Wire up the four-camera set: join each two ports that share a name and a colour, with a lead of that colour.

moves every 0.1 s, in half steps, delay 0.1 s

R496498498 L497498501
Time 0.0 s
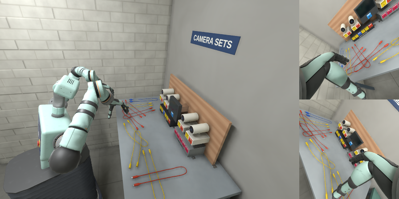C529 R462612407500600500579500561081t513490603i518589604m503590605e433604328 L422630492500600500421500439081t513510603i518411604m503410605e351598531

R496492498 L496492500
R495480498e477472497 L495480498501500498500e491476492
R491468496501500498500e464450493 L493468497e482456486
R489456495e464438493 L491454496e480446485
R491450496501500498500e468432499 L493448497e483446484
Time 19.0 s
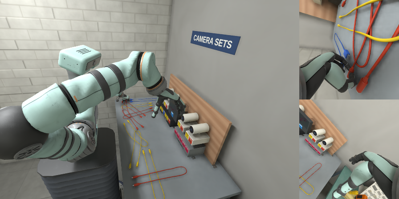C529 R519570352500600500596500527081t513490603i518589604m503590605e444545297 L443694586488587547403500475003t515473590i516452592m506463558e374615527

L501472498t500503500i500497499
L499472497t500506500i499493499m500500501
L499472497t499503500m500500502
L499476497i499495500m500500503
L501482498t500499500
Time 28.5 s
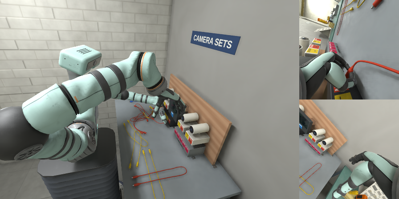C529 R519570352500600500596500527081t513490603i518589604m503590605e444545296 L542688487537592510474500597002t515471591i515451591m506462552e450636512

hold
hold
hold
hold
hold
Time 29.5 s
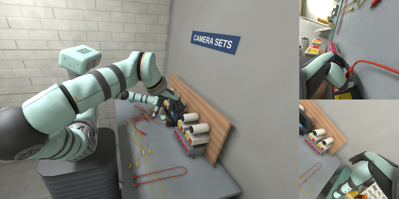C529 R519570352500600500596500527081t513490603i518589604m503590605e444545296 L542688487536593510475500597002t515471591i515451591m506462552e452636511

L514492504498502510500
L508494501
L505494502
L505496502
L504496502
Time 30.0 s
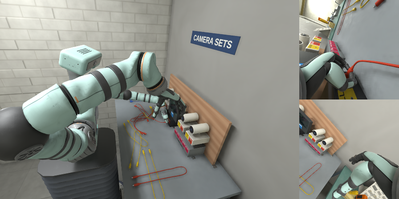C529 R519570352500600500596500527081t513490603i518589604m503590605e444545296 L545687488531595508476500597002t516471591i515451591m506462552e457634508

Lt500491495i501508495m500500501
Lt500489494i502509494
Lt500488493i502511493
Lt501486493i503512493
Lt501484491i502515490
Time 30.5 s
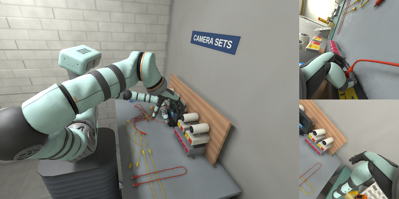C529 R519570352500600500596500527081t513490603i518589604m503590605e444545296 L545687488532595508475500597001t516470590i518452590m506462553e457634508

L503496499
L505494502t502484491i503515490
L510496502
L512498503
L513496506
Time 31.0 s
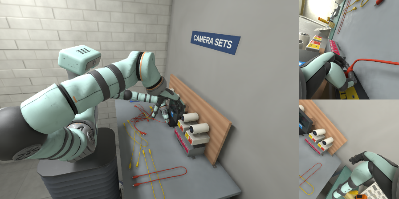C529 R519570352500600500596500527081t513490603i518589604m503590605e444545296 L546687488532595508476500597000t516470589i516451591m506462553e459634506

L515496506
L515496506
L512496507
L512496507500498500500
hold
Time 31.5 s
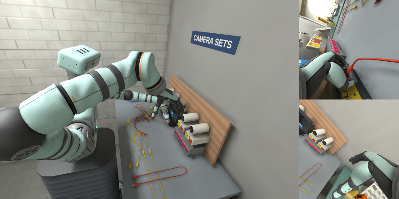C529 R518570351501600500596499527081t513490603i518589604m503590605e444545297 L548687489532595508476499597000t517469589i516451591m506462553e461633504

hold
hold
hold
hold
hold
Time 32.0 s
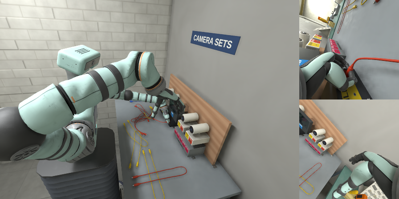C529 R518570351501600500596499527081t513490603i518589604m503590605e444545297 L548687489532594509476499597000t517469589i516451591m506462553e461633505

hold
hold
hold
hold
hold
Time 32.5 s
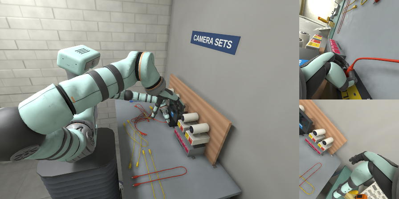C529 R518570351501600500596499527081t513490603i518589604m503590605e444545297 L548687489532594509476499597000t517469589i516451591m506462553e461633505

Ri499500500m500496500
Ri498500500m500476497
Ri496500500m501455480
Ri496500500m501454466
Rm501470461
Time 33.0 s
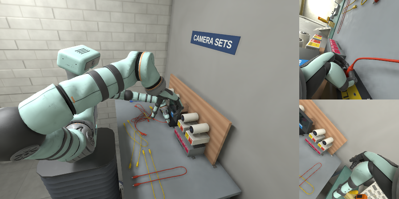C529 R518570351501600500596499527067t513490603i515589604m504548589e444545297 L548687489532594509476499597000t517469589i516451591m506462553e461633505

Rm500488475
hold
Rm501499496
hold
L507496503500500500500
L502496501t500487494i502512493
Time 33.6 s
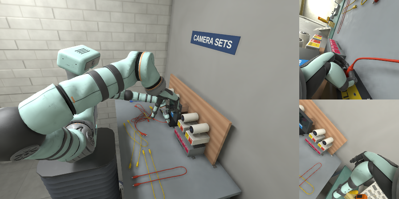C529 R519570351501600500596499527060t513489603i513588604m505536563e444545297 L548687489532594509476499597000t517469589i516451591m506462553e460633505

L500498500500500500500t500495498i501505498
Lt500501500i501500500
L500496500i500499500
L498496499t500502500i500498500
L487488499t500502500i499498500
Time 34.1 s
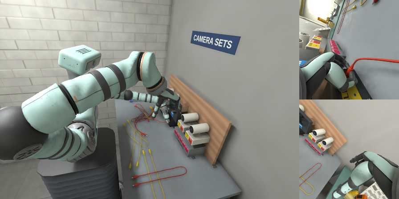C529 R519570352500600500596500527060t513489603i513588604m506536563e444545297 L548687489532594509476499597003t517472589i516450591m506462553e459633506

L474476495t500504501i500495500m500500501
L457462494500498500500t498505501i499495500m500501505
L443454495500494500500m500502506
L432446501501482498500m500501506
L426440505500470496500m500500505
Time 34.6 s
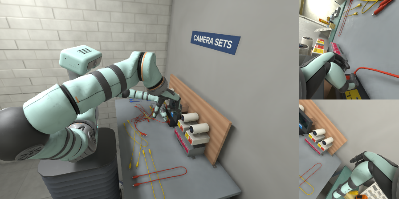C529 R519570352500600500596500527060t513489603i513588604m506536563e444545296 L538679488532594511472498596010t516477590i515444591m506464558e446630519

L421442511501462494500t499501500
L420446518502456495500
L422448518502456495500m499500501
L425448517501456494500
L427448518502456495500
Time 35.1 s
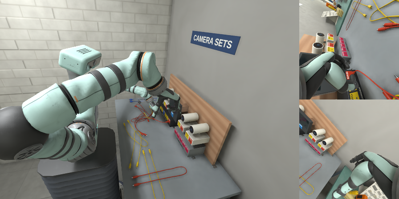C529 R519570352500600500596500527060t513489603i513588604m506536563e444545296 L516664492531592526438499578012t515478590i515444591m505464562e423617532

L428450519504456495500m500500501
L430450520504454495500
L433452519504452495500
L443460516505454498500
L454468515507458499500
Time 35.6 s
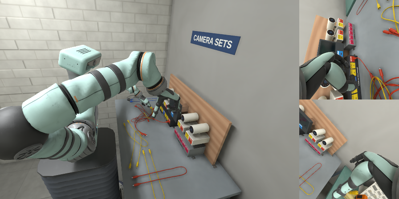C529 R519570352500600500596500527060t513489603i513588604m506536563e444545297 L497651497521589540411501545012t515478590i515444591m505464563e409604535

L467476510507460499500
L481484505504464500500
L491490500503478499500
hold
hold
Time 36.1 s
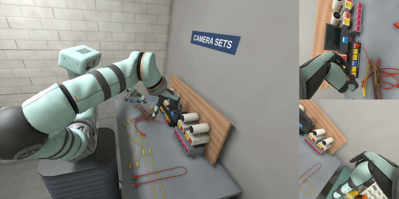C529 R520570352500600500596500527060t513489603i513588604m506536563e444545297 L491647499509587548401501517012t515478590i515444591m505464563e412603535

hold
hold
hold
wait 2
R497498497
R499504488497496501500
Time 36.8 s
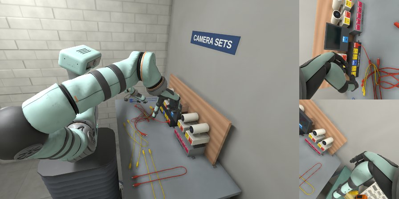C529 R519570352500600500596500527060t513489603i513588604m506536563e444545296 L491647499509587548401500517012t515478590i515444591m505464563e412603535

R500514474492490503500
R501528457488482508500e507520479
R503544443483472510500e510530472
R503562434479460513500e519542460
R503580429475448517500e528552456
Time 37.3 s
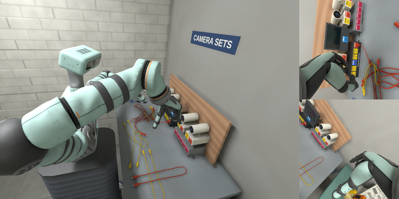C529 R520579341495599488590509543060t513489603i513588604m506536563e448553289 L491647499509587548401500517012t515478590i515444591m505464563e412603535

R501598433473436521500e538560458
R498616440474420524500e546572459
R495628456475404526500e556580466 L498498499
R492636479480388526500e568586475
R489642500486372527500e576590485
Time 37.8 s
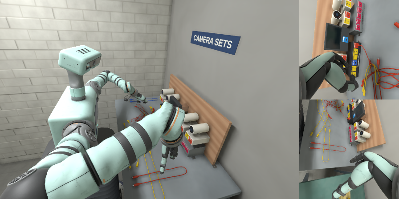C529 R521610325495592461532538587060t513489603i513588604m506536563e462573279 L491647499509587548401500517012t515478590i515444591m505464563e412604535

R483640523493358525500e583592499
R479634548500346524500e591594516
R472626564508342526500e592586534
R465612576516338529500e592572549
R457598579519338532500e591560566
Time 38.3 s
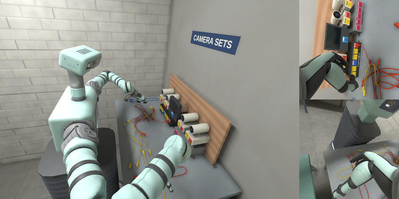C529 R517648336524594478413531539060t513489603i513588604m506536563e486597285 L491647499509587548401500517012t515478590i515444591m505464563e412604535

R451584577520342535500e582550571
R445568570520350539500e574538576
R442556558518360543500e565530581
R445544541514372543500e553520578
R450534529510388542500e543512571
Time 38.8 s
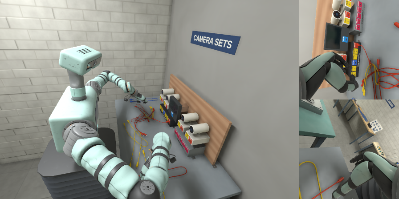C529 R502670356488599512445503416060t513489603i513588604m506536563e505607307 L491647499509587548401500517012t515478590i515444591m505464563e412603535

R460524517505404539500e535508565
R468516508501422533500e526504555
R477510503500442526500e517504540
R485504500500460520500e511502531
R492500499500478511500
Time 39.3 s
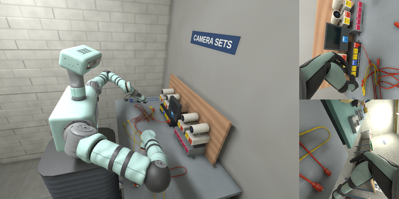C529 R492675359455589491519499402060t513489603i513588604m506536563e512608320 L491647499509587548401500517012t515478590i515444591m505464563e412603535

R496498498
hold
R498498499
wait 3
R497496497
hold
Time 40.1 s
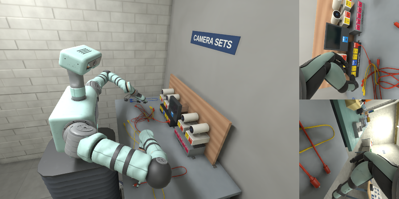C529 R491675359453587488525500403060t513489603i513588604m506536563e512608321 L491647499509587548401500517012t515478590i515444591m505464563e412603535

hold
R498500499i500499500
R498520499t500506501i500494501e500512504
R496542498t500509499i499489494e499528506
R496550498t500511495i500489490e498538505
